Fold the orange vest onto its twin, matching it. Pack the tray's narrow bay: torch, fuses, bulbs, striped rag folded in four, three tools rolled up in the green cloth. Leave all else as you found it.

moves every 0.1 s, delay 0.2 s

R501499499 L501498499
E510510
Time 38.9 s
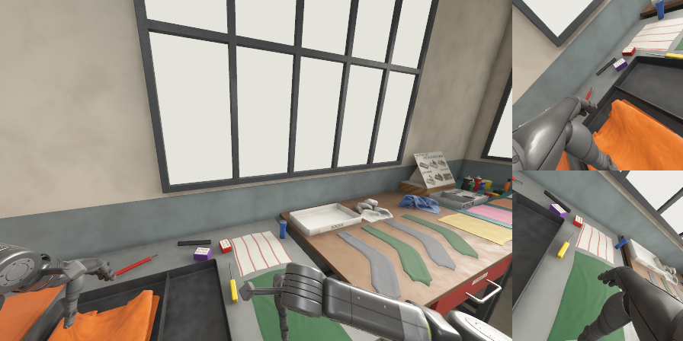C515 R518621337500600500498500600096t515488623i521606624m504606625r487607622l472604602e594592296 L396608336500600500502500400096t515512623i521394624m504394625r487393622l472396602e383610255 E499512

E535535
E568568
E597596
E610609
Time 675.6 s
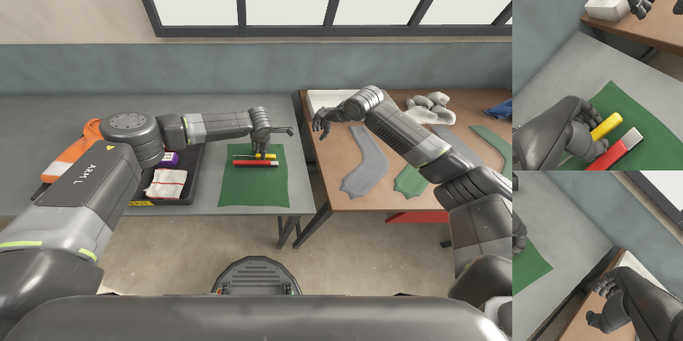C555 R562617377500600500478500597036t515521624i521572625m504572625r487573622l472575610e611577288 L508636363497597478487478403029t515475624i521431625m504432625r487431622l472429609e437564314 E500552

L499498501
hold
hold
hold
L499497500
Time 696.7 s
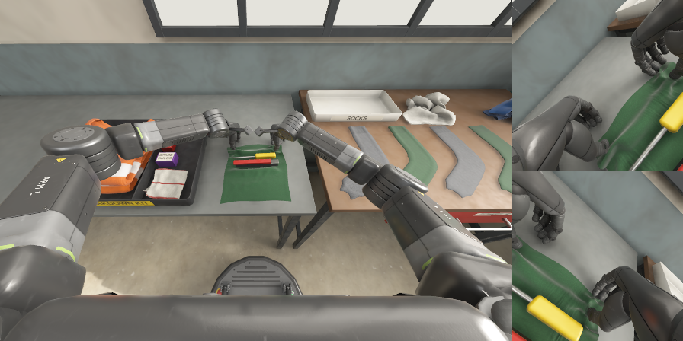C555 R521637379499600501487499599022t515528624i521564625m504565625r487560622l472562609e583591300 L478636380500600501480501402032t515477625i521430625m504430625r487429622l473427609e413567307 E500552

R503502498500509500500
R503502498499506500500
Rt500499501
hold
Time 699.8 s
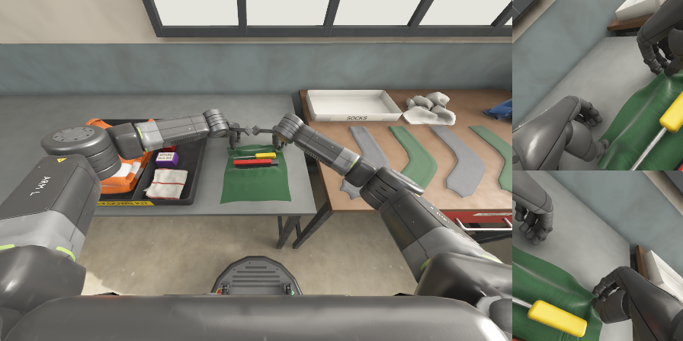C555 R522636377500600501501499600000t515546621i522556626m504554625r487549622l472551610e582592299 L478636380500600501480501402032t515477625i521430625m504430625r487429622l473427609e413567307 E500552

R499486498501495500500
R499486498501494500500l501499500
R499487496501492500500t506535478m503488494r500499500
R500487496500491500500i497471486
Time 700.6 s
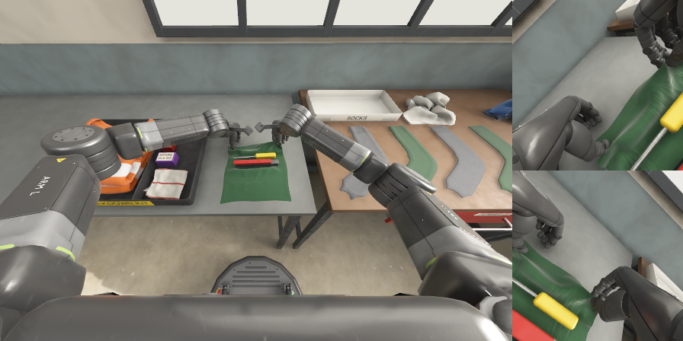C555 R522628375500600502483498598000t517546622i522557627m506553626r487547622l473549610e587589299 L478636380500600501480501402032t515477625i521430625m504430625r487429622l473427609e413567307 E500552

R500495497500496501500
hold
R500499499
hold
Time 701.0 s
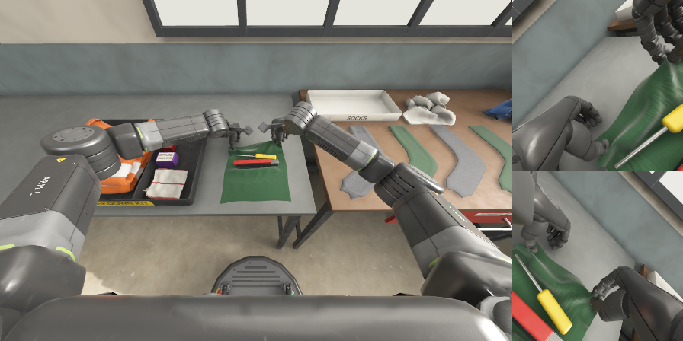C555 R522626374500600503476497597000t519546622i523557627m508553626r487547622l473549610e588588299 L478636380500600501480501402032t515477625i521430625m504430625r487429622l473427609e413567307 E500552

hold
hold
R500498498 L500497499t500502500i500498500m500497500r500497500l500498500
R500498497501500500500 L500496499t500504500i500496500m500496500r500496500l500496500
R500497496501499500500 L500494500
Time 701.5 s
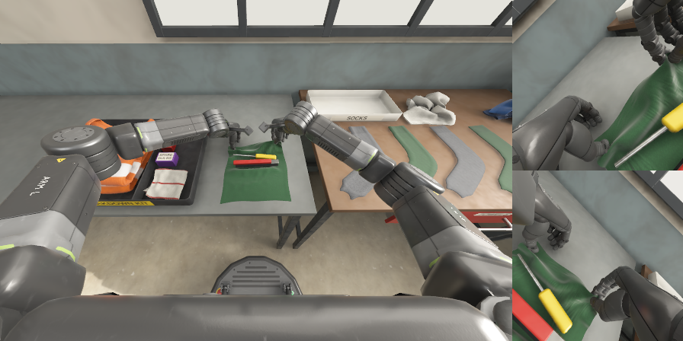C555 R522626374499600502475497597000t519546622i523557627m508553626r487547622l473549610e588588299 L478636380500600501480501402032t515477625i521430625m504430625r487429622l473427609e413567307 E500552

R500497495502498500500 L501493500
R500495493502498500500 L501491502499500500500
R500495492502497501500 L501490502498501500500
R500495491502497501500 L500490504497502501500
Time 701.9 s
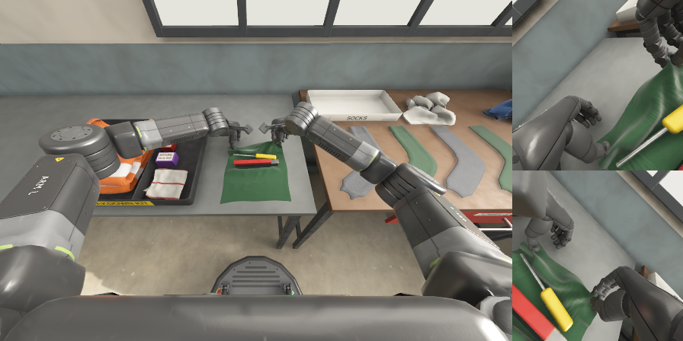C555 R522625373500600504474496596000t519546622i523557627m508553626r487547622l473549610e590588298 L478634380500600501480501402040t515481625i521426625m504426625r487425622l472423609e413566307 E500552

R500495490502497501500 L500491505495503501500
R500495489503497501500 L500491507494504502500
R499496490502497501500 L500492507493504502500
R499497491502497500500 L500494507493504502500
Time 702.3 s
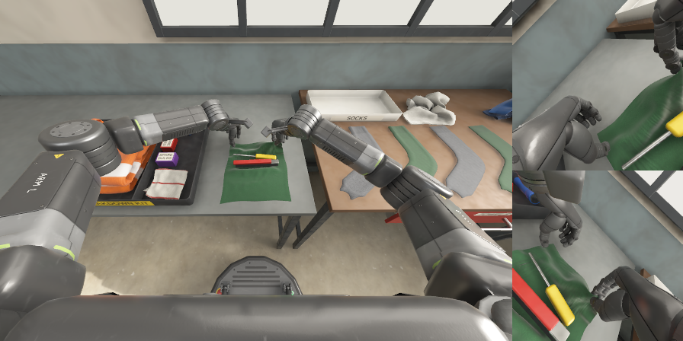C555 R522623370498600507471493595000t519546622i523557627m508553626r487547622l473549610e592589296 L478631382499600497478497403040t515481625i521426625m504426625r487425622l472423609e415564308 E500552

R499497493501497500500 L500495506493504502500
R500498494501498500500 L500496504495504502500
R500498495501499501500 L500496503496503501500
hold
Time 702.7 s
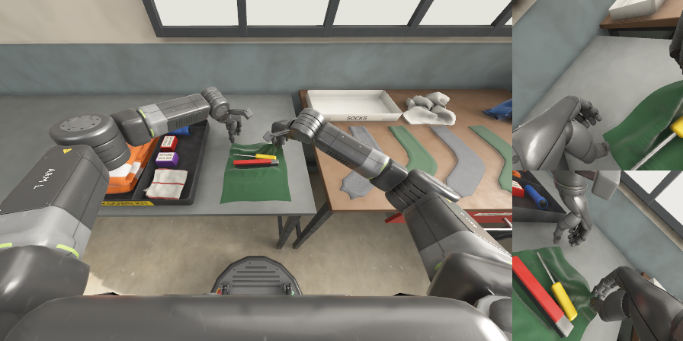C555 R521622367497600509466490594000t519546622i522557627m508553626r487547622l473549610e595589294 L478629385496599486472485405040t515481625i521426625m504426625r487425622l472423609e421563311 E500552

L500498500
hold
hold
hold
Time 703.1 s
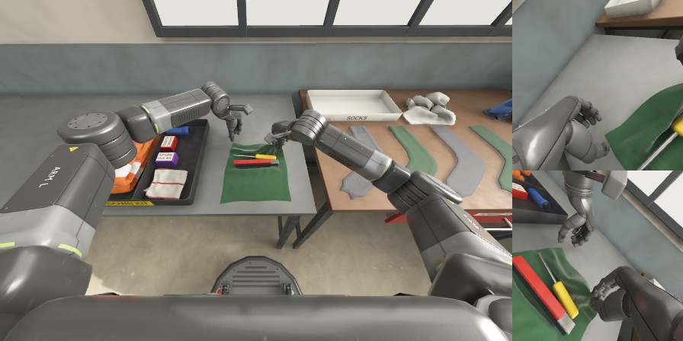C555 R521622366496599510466489593000t519546622i522557627m508553626r487547622l473549610e596590293 L478628386495598483470483406040t515481625i521426625m504426625r487425622l472423609e423562311 E500552

L502499499500502500500t500504500i500495500m500495500r500495500l500495500
L505498498499505500500t500510500i500490500m500490500r500490500l500490500
L509497498499507501500t500512500i500488500m500488500r500488500l501491501
L512497497498509501500
L515496497497512501500l500498500
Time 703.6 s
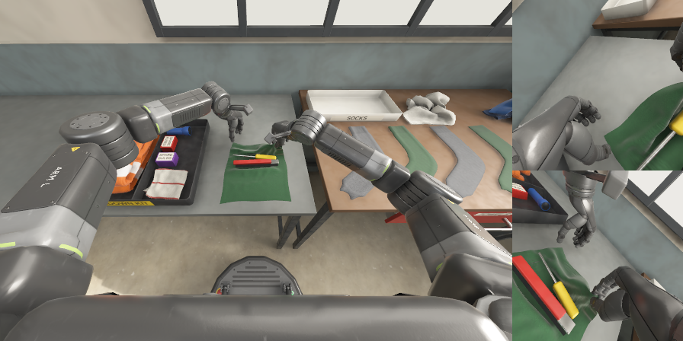C555 R521622366497599510466489593000t519546622i522557627m508553626r487547622l473549610e596590294 L479628385494598483466482408054t515487625i521419625m504419626r487418622l472415609e424563311 E500552

L517496496497514502500l500498499
L519496496497516502500
L518497495496516502500
L517498494496515503500l499497499
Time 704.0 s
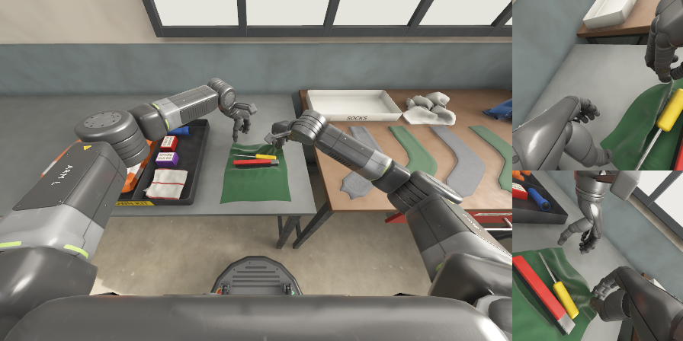C555 R521622366497599510466489593000t519546622i522557627m508553626r487547622l473549610e596590294 L485627384489597481451478416066t515493625i521413625m504413625r487412622l473413610e429563313 E500552

L517498493496515504500
L516498492496514504500
L513499492495513505500
L508505492496510504500
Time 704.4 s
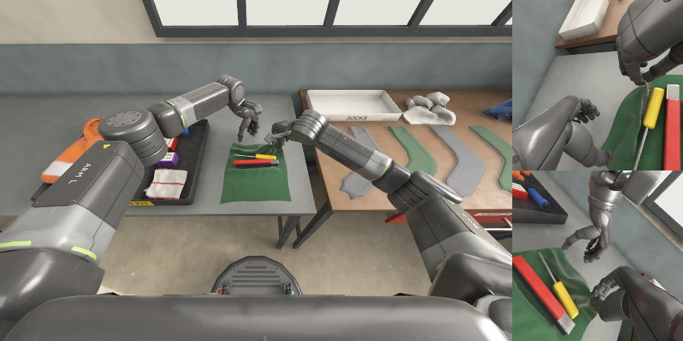C555 R521622366496599510466489593000t519546622i522557627m508553626r487547622l473549610e595590293 L493627382479595478434470431066t515494625i521413625m504413625r487412622l473413610e441563314 E500552

L504509493497506503500
L500511495498503502500
L500508496
L499504497
